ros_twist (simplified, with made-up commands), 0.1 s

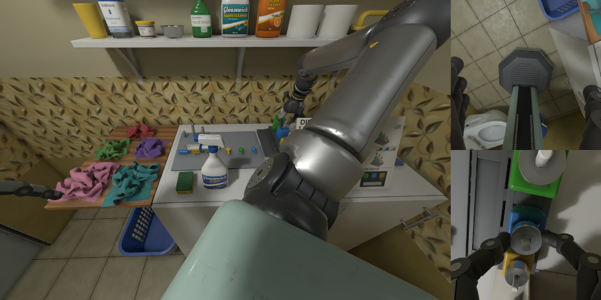R 150 -811 984, 12 -14 -98, -69 -73 2, 30, tips 0 -24 145, 23 100 131, 0 23 146, -23 100 131. L 485 29 1132, 0 0 -100, 0 -100 0, 126, tips 0 76 145, 23 -74 147, 0 -74 147, -23 -74 147. Base. Head -61 42. Camera 94 -76 1409, 36 -64 -68, -87 -49 0

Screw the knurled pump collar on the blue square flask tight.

right_twist: {linear: {x: 0.001, y: 0.005, z: -0.005}, angular: {x: 0.01, y: 0.01, z: -0.18}}
right_gripper: {position: 0.015}
right_thumb: {thumb_x: 0.000, thumb_y: 0.000, thumb_z: 0.000}
right_index: {index_x: 0.000, index_y: -0.022, index_z: 0.022}
right_middle: {middle_x: 0.000, middle_y: -0.018, middle_z: -0.004}
right_ring: {ring_x: 0.000, ring_y: -0.022, ring_z: 0.021}
left_twist: {linear: {x: 0.000, y: 0.000, z: 0.000}, angular: {x: 0.00, y: 0.00, z: 0.00}}
left_gripper: {position: 0.126}
left_thumb: {thumb_x: 0.000, thumb_y: 0.000, thumb_z: 0.000}
left_index: {index_x: 0.000, index_y: 0.000, index_z: 0.000}
left_middle: {middle_x: 0.000, middle_y: 0.000, middle_z: 0.000}
left_ring: {ring_x: 0.000, ring_y: 0.000, ring_z: 0.000}
cmd_vel: {linear: {x: 0.000, y: 0.000}, angular: {z: 0.00}}
head: {pan: 0.00, tilt: 0.00}
